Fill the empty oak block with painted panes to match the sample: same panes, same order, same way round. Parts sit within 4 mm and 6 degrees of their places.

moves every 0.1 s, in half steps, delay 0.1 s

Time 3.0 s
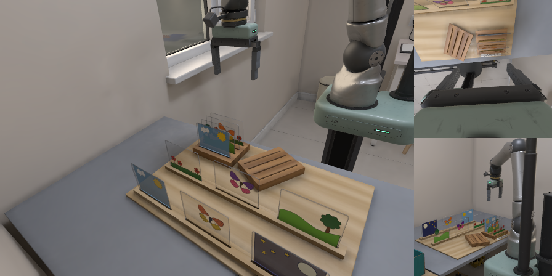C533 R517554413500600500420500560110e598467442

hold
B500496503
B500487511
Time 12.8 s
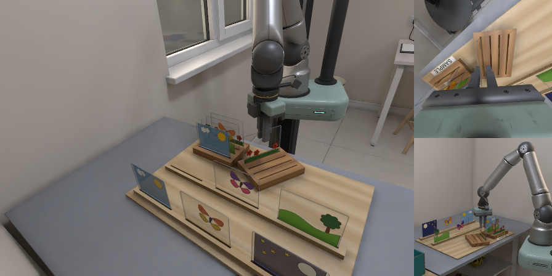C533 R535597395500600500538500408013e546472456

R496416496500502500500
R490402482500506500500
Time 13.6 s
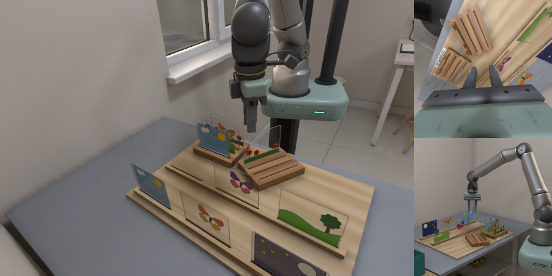C533 R520576374500600500500500400028e543475451

R430508398500562502500
R432510398500560502500
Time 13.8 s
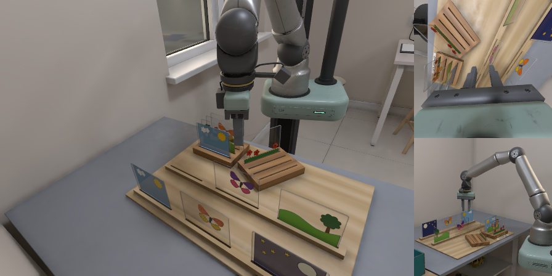C533 R512577363501600500477500403028e538482441

R432512398498552500500
R432514402498540500500
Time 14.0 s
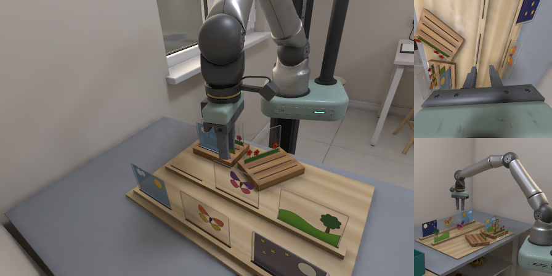C533 R504577352500600501455501411028e535490432

R446528422500522502500
R462540444500508502500
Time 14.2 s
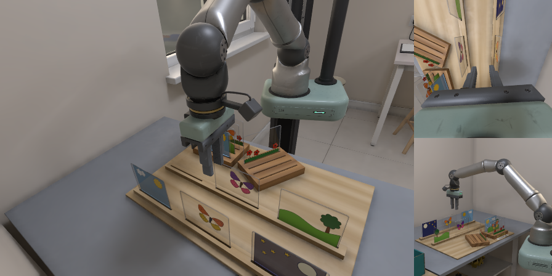C533 R496579341501600500441501419028e531502422

R480536470
R494526490
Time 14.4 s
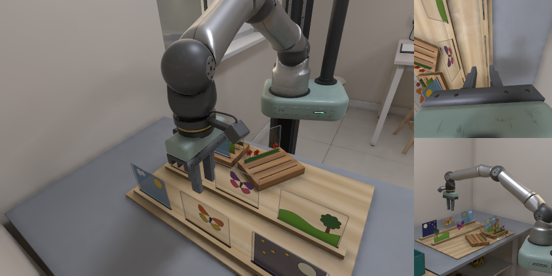C533 R491584334500600501438501421028e529514415

R500514500
hold
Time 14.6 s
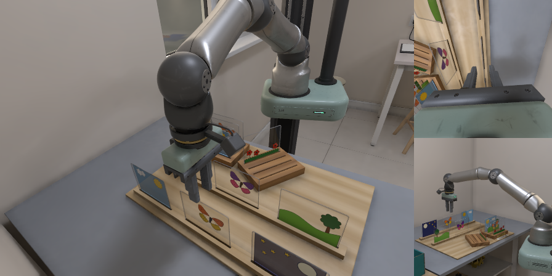C533 R491586334500600501438501421028e529514414

hold
hold
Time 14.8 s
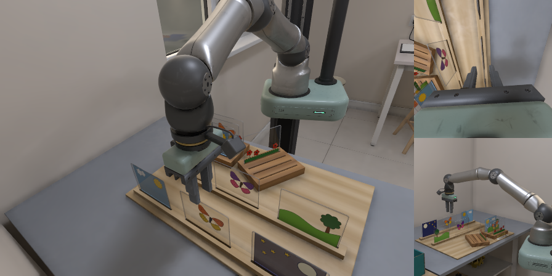C533 R491587334500600500438500421028e529514414

R498514500
R498528498
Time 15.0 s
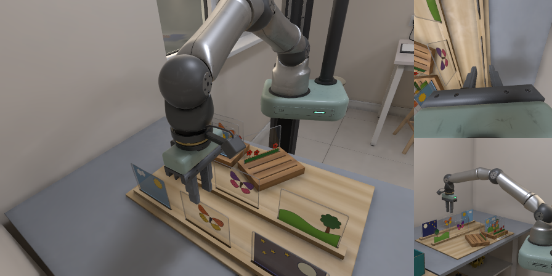C533 R491588334500600500439500421028e529514414

R498540498
R500544500
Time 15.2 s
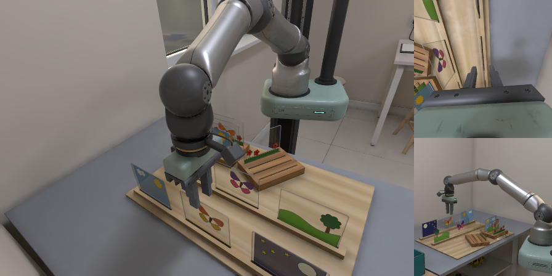C533 R491591333500600500438500421028e529515414

R500540500
R500530500
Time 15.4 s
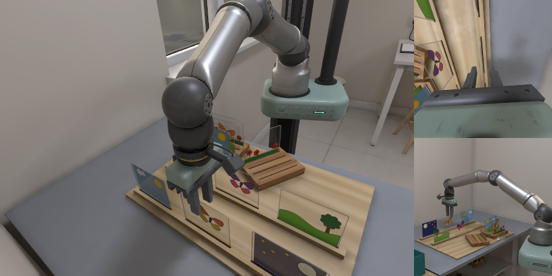C533 R491596334500600500438500421028e528517414

R500516500
hold
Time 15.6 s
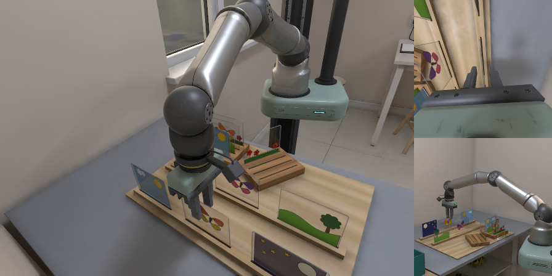C533 R491598334500600500439500421028e528518413

hold
R500500500500502500472
hold
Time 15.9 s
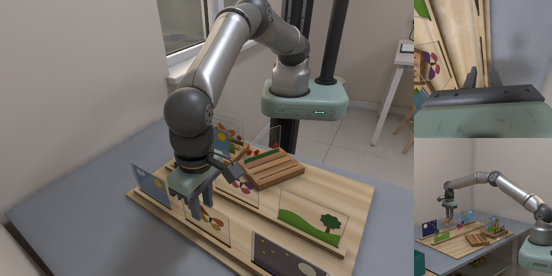C533 R491599334500600500439500421028e528518413

hold
hold
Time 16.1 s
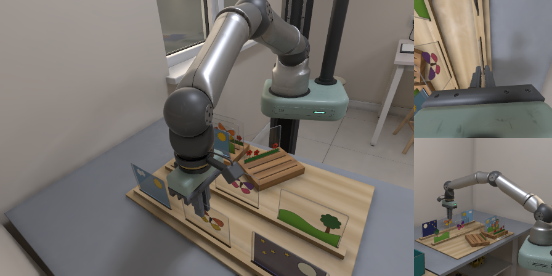C533 R491599334500600500438500422002e528518413

hold
hold
R500480500
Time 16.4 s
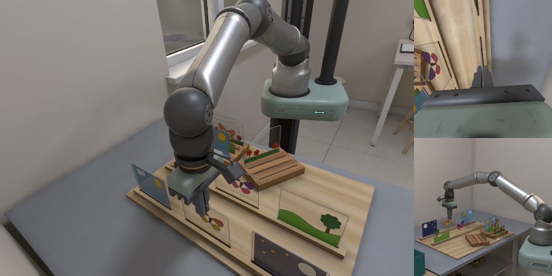C533 R491599334500600500438500422002e528518413

R502456502
R502422502
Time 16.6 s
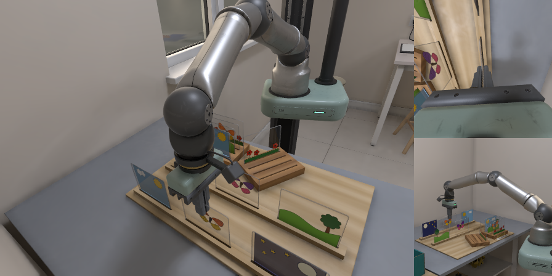C533 R491597334500600500438500422002e528517413

R504398504500498500500
R516390520500488500500
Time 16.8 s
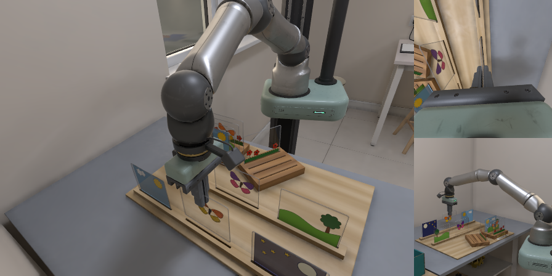C533 R491589334500600500438500422002e529514414

R534398542500476500500
R552422566500462500500
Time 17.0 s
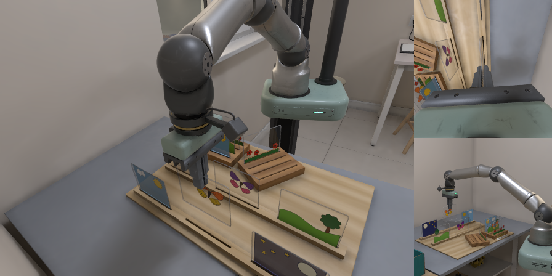C533 R492577335500600500441500419002e531508417

R568452584500450500500
R574476594500446500500
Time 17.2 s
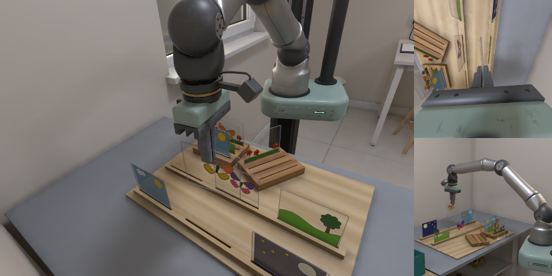C533 R498568342500600500453499412002e534497425

R578490596502444498500
R578500596502442498500
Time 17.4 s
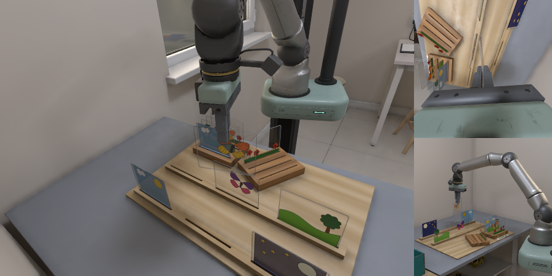C533 R506565353499600499472499404002e538486436

R578506596500444500500
R578518596500444500500
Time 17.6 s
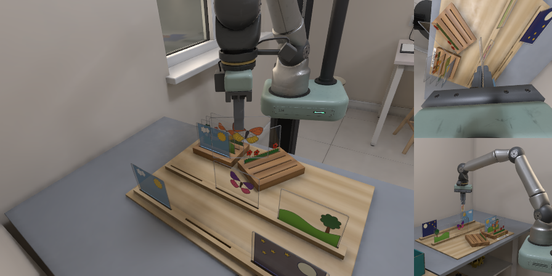C533 R518565366500600499500499400002e546475450

R574534592502446500500
R564558582502458500500e528478544
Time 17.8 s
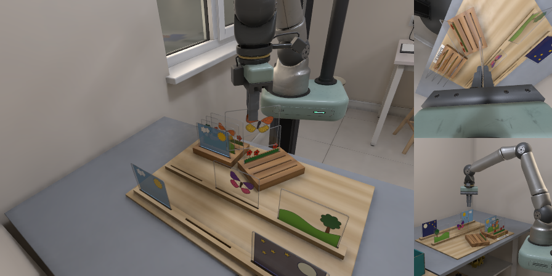C533 R524567374499600499516499401002e549472454

R554578568502472498500
R534582544500486498500
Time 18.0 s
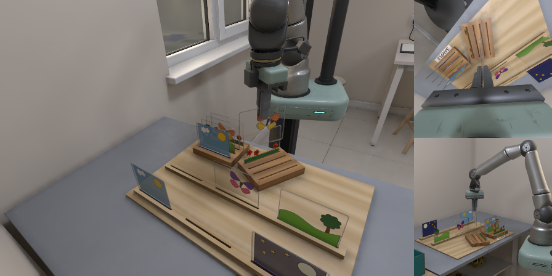C533 R532573383499600500532500405002e553469459

R518576520
R506556508
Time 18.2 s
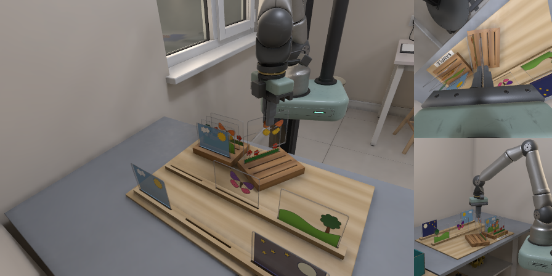C533 R536582388500600500538500408002e552469459

R502534502
R500514500
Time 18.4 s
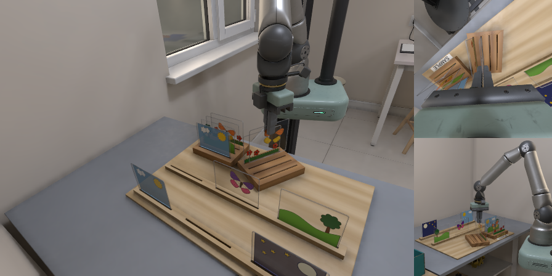C533 R537589389500600500538500408002e550471456

hold
hold
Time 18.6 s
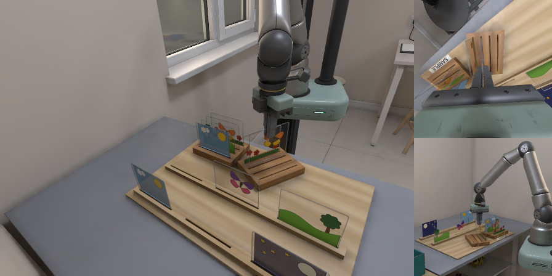C533 R537591389500600499538500408002e549471455

R500502500500498500500
R500508498
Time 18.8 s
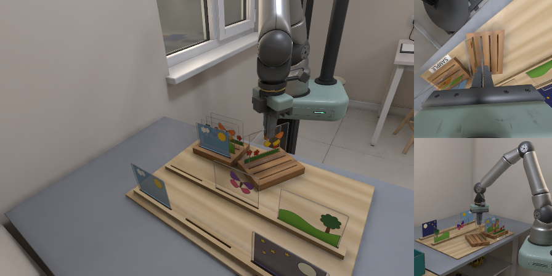C533 R537591389500600499539499408002e549471455

R500510498
R500512500
